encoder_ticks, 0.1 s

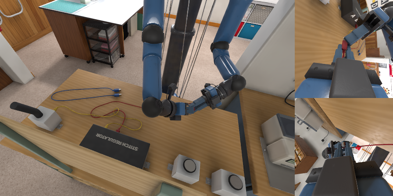R joints -10 43 34 56 -101 15, 551 51 125, -44 75 -50, -31 -65 -70, 13. L joints 4 -2 100 57 -70 -15, 524 71 114, 46 -76 -46, -30 -62 72, 15. Torso joints 795. Base. Camera 940 -109 632, -64 -6 -77, -17 98 6
1935,2542,2434,2683,899,2221,13,2094,2020,3181,2697,1255,1873,15,795,0,0,2048

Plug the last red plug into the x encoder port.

1935,2542,2434,2683,900,2221,36,2094,2020,3181,2699,1255,1870,0,795,0,0,2048
